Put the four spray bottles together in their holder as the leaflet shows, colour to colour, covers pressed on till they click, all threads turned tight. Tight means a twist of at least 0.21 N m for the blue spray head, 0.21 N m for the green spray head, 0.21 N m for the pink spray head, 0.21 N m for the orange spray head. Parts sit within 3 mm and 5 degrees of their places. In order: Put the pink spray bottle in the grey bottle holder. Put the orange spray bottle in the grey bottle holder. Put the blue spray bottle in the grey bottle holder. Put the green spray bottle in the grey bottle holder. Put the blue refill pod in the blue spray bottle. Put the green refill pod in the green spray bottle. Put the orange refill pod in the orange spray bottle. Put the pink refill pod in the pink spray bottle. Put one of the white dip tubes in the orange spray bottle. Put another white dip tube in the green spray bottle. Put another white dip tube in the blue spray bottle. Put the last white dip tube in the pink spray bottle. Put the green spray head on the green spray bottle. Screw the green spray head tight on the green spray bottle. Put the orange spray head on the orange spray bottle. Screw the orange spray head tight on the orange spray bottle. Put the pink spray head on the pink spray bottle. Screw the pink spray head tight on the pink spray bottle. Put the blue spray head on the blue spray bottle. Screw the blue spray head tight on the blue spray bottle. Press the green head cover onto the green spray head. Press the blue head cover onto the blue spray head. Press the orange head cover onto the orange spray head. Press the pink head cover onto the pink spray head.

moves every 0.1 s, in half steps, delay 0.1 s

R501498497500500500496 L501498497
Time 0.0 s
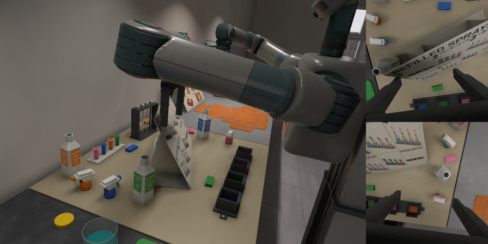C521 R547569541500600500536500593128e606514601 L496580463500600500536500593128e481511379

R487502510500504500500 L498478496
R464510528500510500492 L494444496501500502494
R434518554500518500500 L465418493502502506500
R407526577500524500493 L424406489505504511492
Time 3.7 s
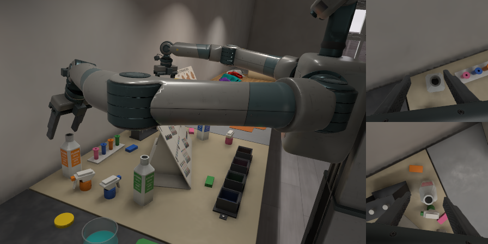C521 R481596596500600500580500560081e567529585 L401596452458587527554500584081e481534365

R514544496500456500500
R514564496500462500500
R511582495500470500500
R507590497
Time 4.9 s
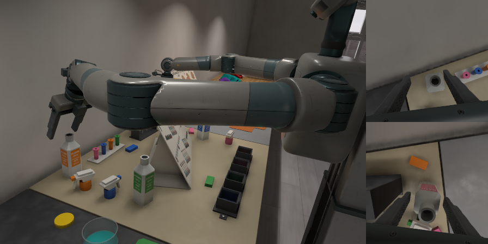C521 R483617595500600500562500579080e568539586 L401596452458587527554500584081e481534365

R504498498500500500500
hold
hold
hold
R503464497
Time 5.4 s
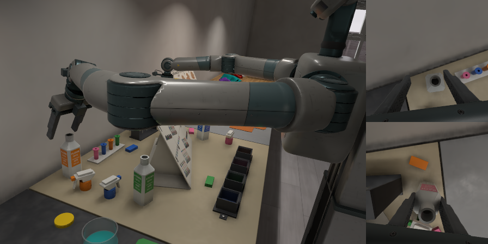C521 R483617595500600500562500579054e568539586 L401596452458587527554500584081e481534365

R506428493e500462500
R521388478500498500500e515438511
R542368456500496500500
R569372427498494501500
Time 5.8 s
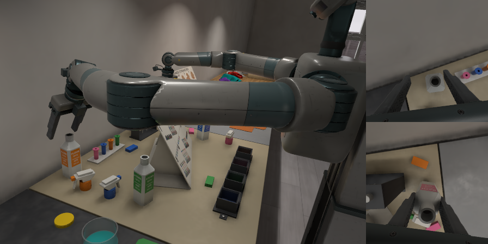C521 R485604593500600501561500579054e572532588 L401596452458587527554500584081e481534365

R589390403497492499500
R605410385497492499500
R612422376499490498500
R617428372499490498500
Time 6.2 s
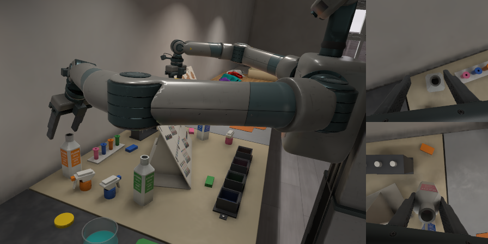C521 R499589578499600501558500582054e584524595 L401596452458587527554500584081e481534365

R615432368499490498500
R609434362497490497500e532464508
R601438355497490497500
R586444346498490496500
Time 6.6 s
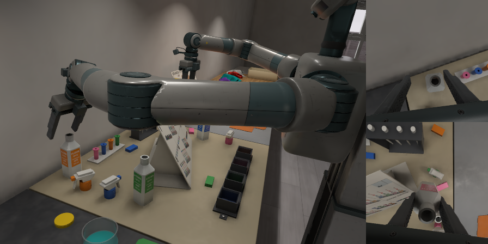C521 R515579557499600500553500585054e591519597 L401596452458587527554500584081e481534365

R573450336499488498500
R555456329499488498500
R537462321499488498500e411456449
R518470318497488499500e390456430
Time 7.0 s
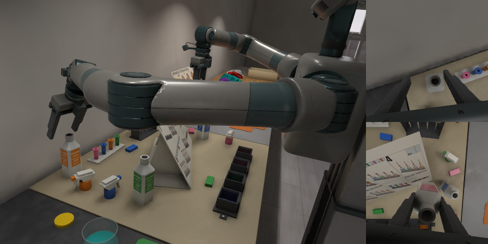C521 R525572533499600501548500588054e584513593 L401596452458587527554500584081e481534365

R501478315497488499500e374458413
R484484315497488499500e365464397
R473490316497490499500e363466382
R465494317497490499500
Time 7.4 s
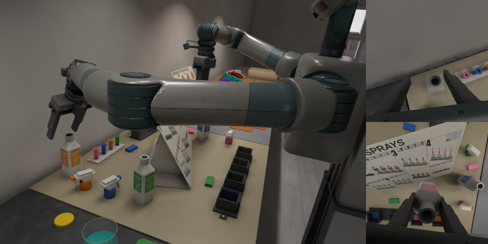C521 R523569505500600501543500590054e565506579 L401596452458587527554500584081e481534365

R462496319498490501500
R461500323498490501500
R464510335498490501500e397494361
R474530372498492501500
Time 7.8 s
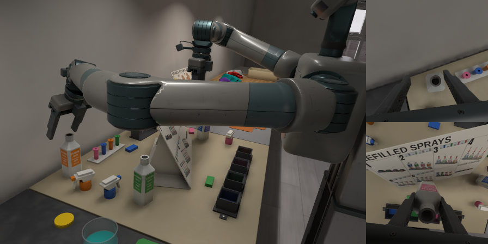C521 R517569478500600500538499592054e546503557 L401596451458587527554500584081e481534365

R484546418
R495544459
R500528485
hold
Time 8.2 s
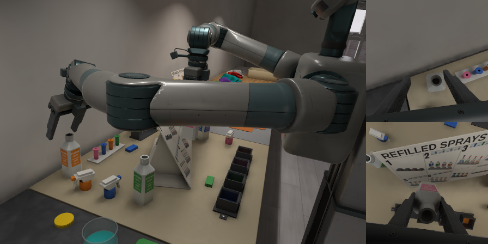C521 R515575467500600500536500593054e539505549 L401596451458587527554500584081e481534365

hold
hold
hold
hold
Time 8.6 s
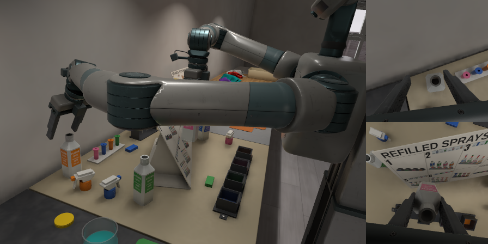C521 R515576467500600500536500593054e539506548 L401596451458587527554500584081e481534365

hold
R502498506
R502498506
hold
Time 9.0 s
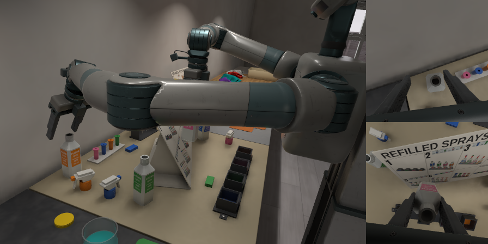C521 R514576467500600500536500593054e539506549 L401596451458587527554500584081e481534365

hold
hold
L521506508
L538518517500498500500
L538542518e501516502
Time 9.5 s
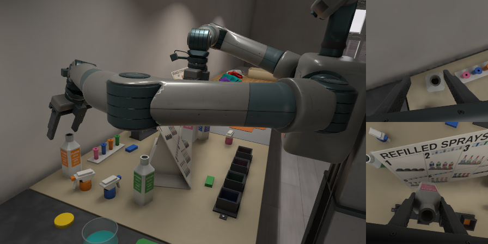C521 R514576467500600500536500593054e539506549 L403597452458587527554500584081e481534364

L528564514e501530506
L516582506500498500500e497538514
L508590503
L505582502
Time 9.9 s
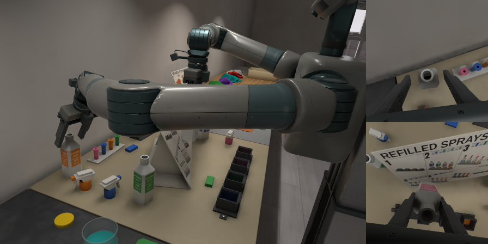C521 R514576467500600500536500593054e539506549 L406609454458587526553500585081e481539365

L503566501
L504542500
hold
hold
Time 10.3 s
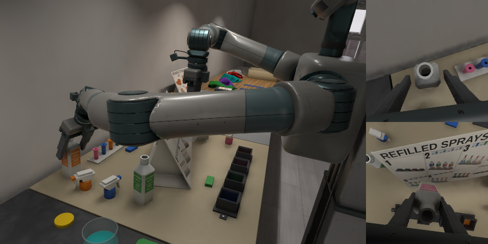C521 R514576467500600500536500593054e539506549 L406617454458587526553500585081e481543366

hold
hold
L503498501501500502469
hold
hold
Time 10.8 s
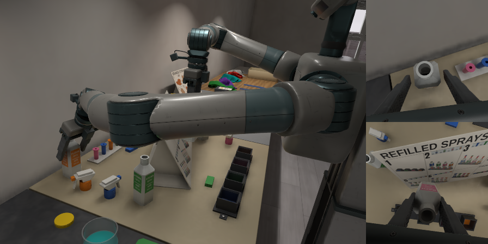C521 R514576467500600500536500593054e539506549 L406618454457587526553500585055e481543365

L503496501500500500500
hold
hold
hold
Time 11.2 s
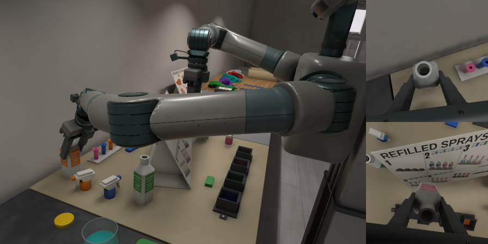C521 R514576467500600500536500593054e539506549 L406618454457587526553500585054e481543366

hold
hold
L503496503
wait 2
L505466502
L508432499
L528396488500498500500
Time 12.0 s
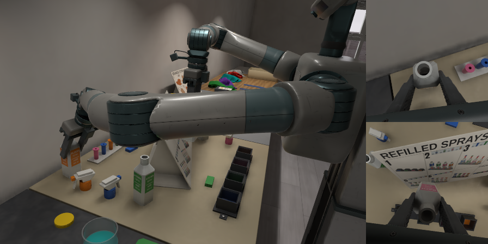C521 R514576467500600500536500593054e539506549 L406614454457586527553500585054e481542365

L551378472500496500500
L581376455500494500500
L604384443500492500500
L618392434499490498500
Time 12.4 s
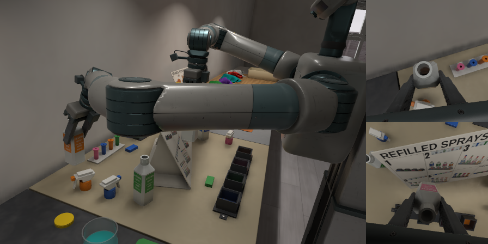C521 R514576467500600500536500593054e539506549 L415596449456586526550500586054e483532355

L624398429499490498500
L626400429499490498500e539446414
L628402428499490498500
L630402427499490498500
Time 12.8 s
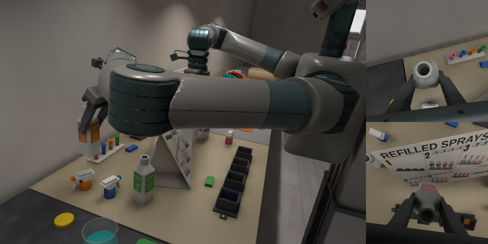C521 R514576467500600500536500593054e539506549 L433581438455586524546500589054e489524341

L630404427499490498500
L630404427497490499500
L630406427497490499500
L628412428497490499500e547460441
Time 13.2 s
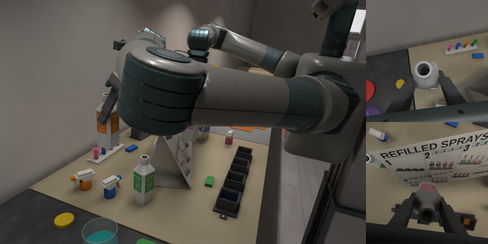C521 R514576467500600500536500593054e539506549 L453567427454586521541500591054e497518329

L622424430499490498500e548462445
L596462446499492498500
L569502462499494498500
L540522481
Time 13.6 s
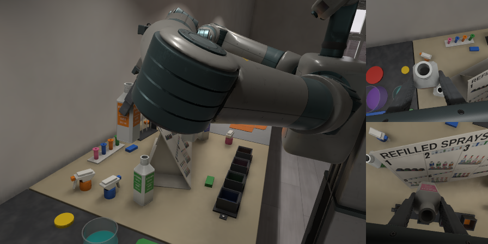C521 R515576467500600500536500593054e539506549 L468559417453586519537500593054e503514321

hold
hold
hold
R505498502
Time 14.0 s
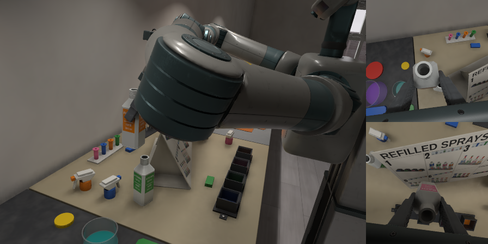C521 R514576467500600500536500593054e539506549 L470561416453587518536500593054e503515320

hold
hold
hold
L501498502
hold
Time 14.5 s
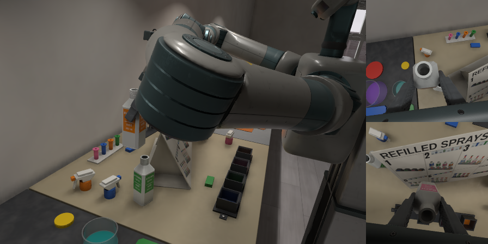C521 R514576468500600500536500593054e539506549 L470561416453587518536500593054e504515320

L503498501
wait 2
L503498501 B498498500
B491493500
B480484500
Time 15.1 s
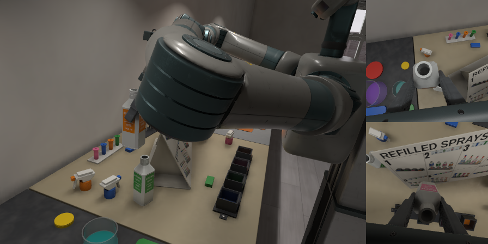C521 R515576468500600500536500593054e541506550 L471562416453587518536500593054e505515321

B470476500
B462469500
B455464500
B450460500
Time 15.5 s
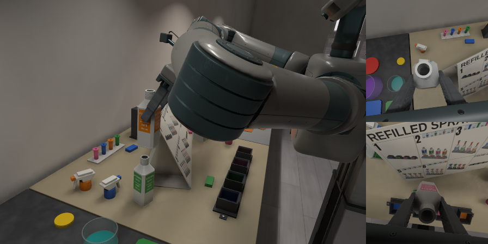C521 R531576473500600500536500593054e559506556 L487561421453586518536500593054e523514327

B449458500
B450459500
B452461500
B457465500
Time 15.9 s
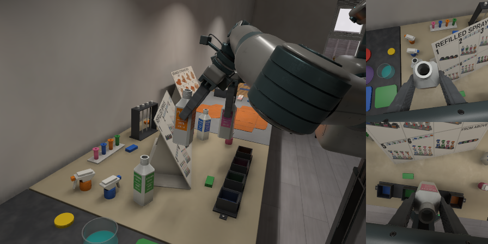C521 R557576481500600500536500593054e585506563 L513561430453586518536500593054e549515335

B464471500
B472478500
B482486500
B492494500
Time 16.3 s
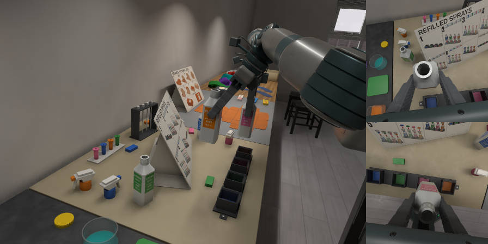C521 R575576487500600500536501593054e600506568 L531561436453586518536500593054e564515340

hold
hold
hold
hold
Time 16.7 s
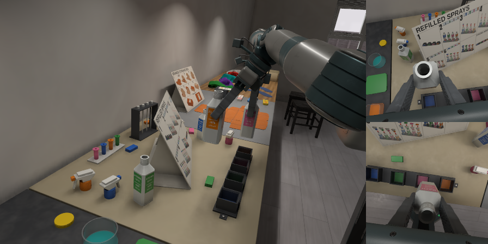C521 R575576487501600500536500593054e600506568 L530562435454587518536500593054e565515339

hold
hold
hold
hold
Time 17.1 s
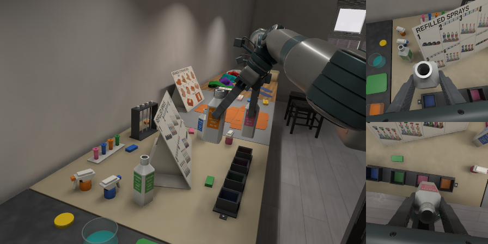C521 R576576487500600500536500593054e601506568 L532561436453586518536500593054e565515340

hold
hold
hold
R501528493
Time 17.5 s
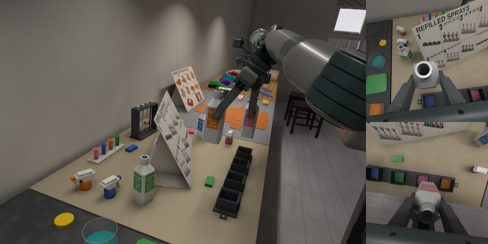C521 R576576487500600500536500593054e600506568 L531562435453587518536500593054e565515340

R496560485
R491600473
R488620468
R490616467
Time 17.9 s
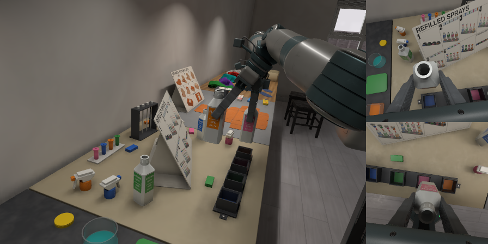C521 R575585484500600500536500593054e597514565 L531562435453587518536500593054e565515340

R493598473
R497562482
R501532491
hold
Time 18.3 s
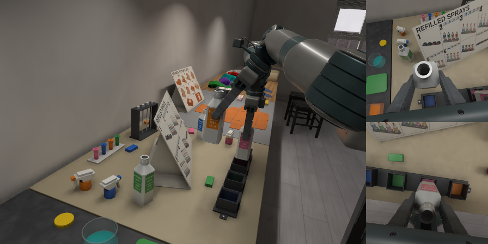C521 R573600480500600500536500593054e594522562 L531562435453587518536500593054e565515340

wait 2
L503498501
hold
R503500507
R503504512
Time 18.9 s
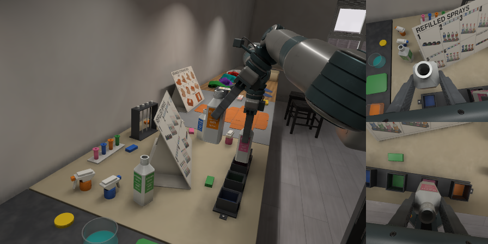C521 R573601480500600500536500593054e594523562 L531562435453587518536500593054e565515340

R504510514
R502518510e501506502
R502528506e498516501
R503540501e496522495
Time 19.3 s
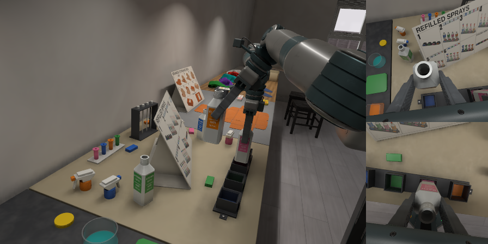C521 R573603482500600500536500593054e594524563 L531562435453587518536500593054e565515340

R503548501
R503552501
R503548501
R503542501501500502500
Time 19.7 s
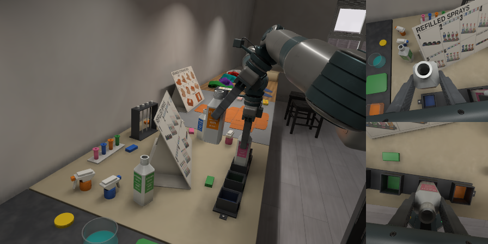C521 R573610482500600500536500593054e594528563 L531562435453587518536500593054e565515340

R504528500
hold
hold
hold
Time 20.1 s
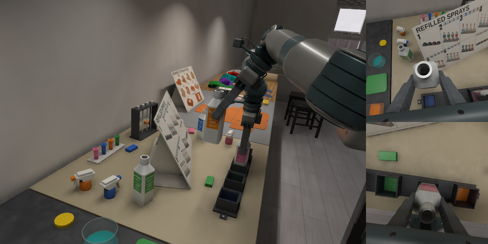C521 R573615481500600500536500593054e593531562 L531562435453587518536500593054e565515340

R503500501
hold
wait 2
R503500501500500500518
hold
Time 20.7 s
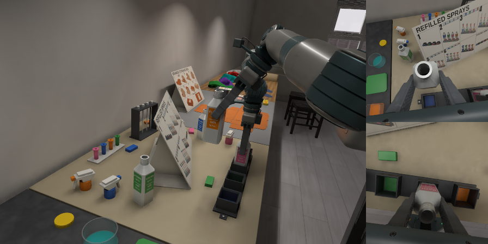C521 R573615481500600500536500593055e593531562 L531562435453587518536500593054e565515340

hold
hold
R503480501
R503448501
R503404501
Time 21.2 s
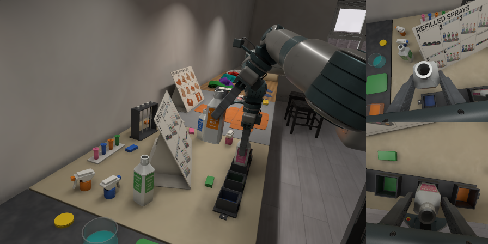C521 R573614481500600500536500593072e593529562 L531562435453587518536500593054e565515340

R503364501
R503338503500502500500
R506322508500508500500e524386505
R507320521501526502500
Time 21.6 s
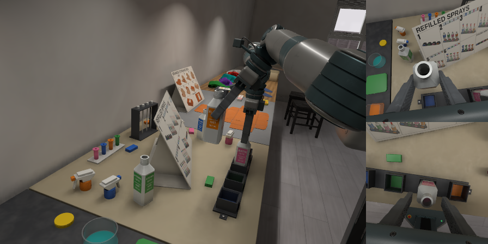C521 R573595482500600500537500593072e595516563 L531562435453587518536500593054e565515340

R512322538502548504500
R515344556502576504497
R520376576504598505500
R522416586506614504500e564418549
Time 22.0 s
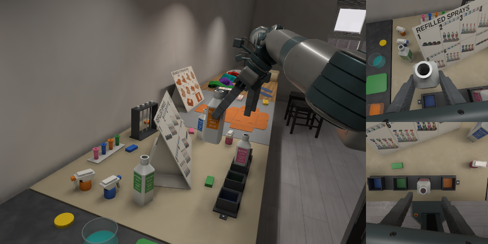C521 R574569487498600501560500580069e603498568 L531562435453586518536500593054e565515340

R525450594508622503500e564432549
R526474596508626503496e562444548 L505504517
R526486596508628503500e559456547 L513514546
R526492597509628501500e556464544 L522526586
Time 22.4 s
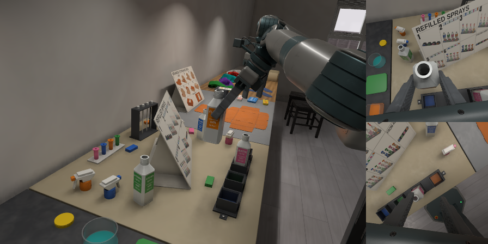C521 R577561501498600506596500529065e613488576 L532562436453587518536500593054e563515341

R526494597509628501500e555470542 L529538625
R526496597510628498497e554472540 L534546651
R528494597509628496500e556476539 L538552664
R529494594508628494500e557480541 L542554669
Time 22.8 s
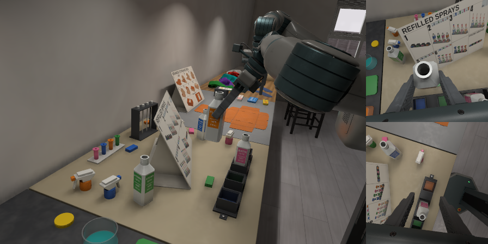C521 R581560516505599510592500462062e622483583 L535568454453587517536501593054e551512363

R530494591507628495500e560484544 L544556670
R530494590506628493496e561488546 L550556668
R529494588506628493500 L561556663
R529494588503628492500 L582556650
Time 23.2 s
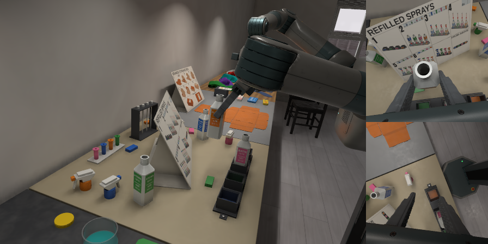C521 R585559530514599507548499412058e632481590 L541577480453587517536501593054e542514393

R528494586502628490500 L605558634
R525494585501628491497e577504552 L628556611
R525494583501628491500e580504551 L649552589
R522494582499628492500e587506550 L658552569
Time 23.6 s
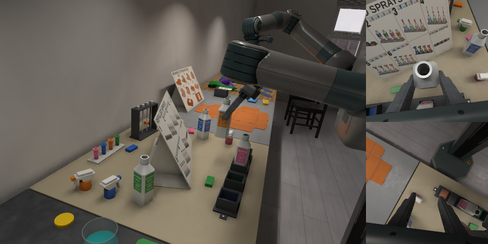C521 R588559544520598495482499402055e644481598 L557586501453586517536501593054e542519423

R522494582497628493500e591512550 L659556556e538532664
R518494582495628493496e595522555 L635562540e542528639
R516494582493628494500e598540560 L596570526e534534599
R514494583493628494500e599552560 L556562513
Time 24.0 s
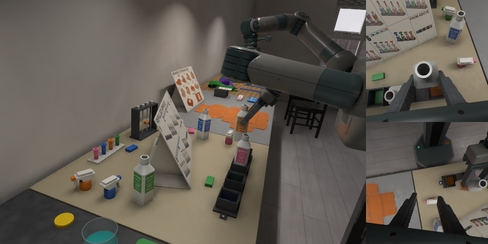C521 R591558557516597481424499435051e660484607 L579595510453586518536500593054e548523446

R511494582492628497500e606564559 L525542502
R511494582492628497496e610566553
R512494584491626499500e610572549
R512496589492626501500
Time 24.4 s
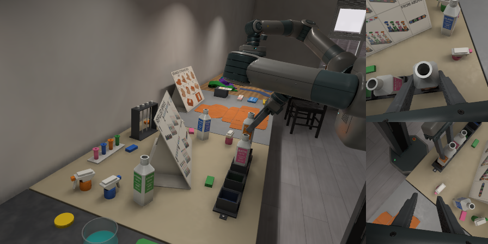C521 R593558570500596470400500498047e677493616 L584602511453586518536500593054e549526449

R513500590493624503500
R510516579494608502500
R507540556494578502500 L501498497
R503546532496548502500
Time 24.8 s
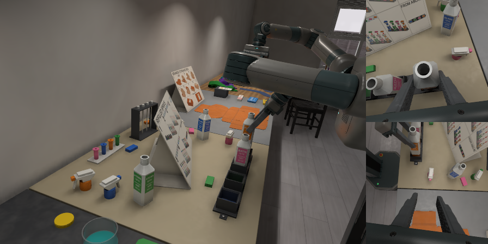C521 R595558584480594473418500557047e692502620 L584602511453586518536500593054e549526449

R502538514
R502518504
hold
hold
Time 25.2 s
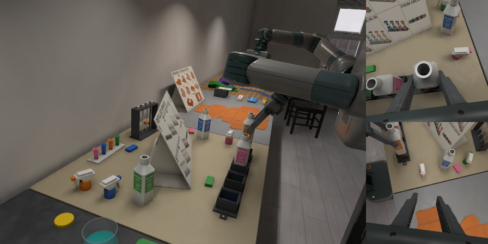C521 R595564587476594475427500569047e694505621 L584602511453587518536500593054e549526449

hold
hold
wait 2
R499498494 L500498496
R499498492 L499498494
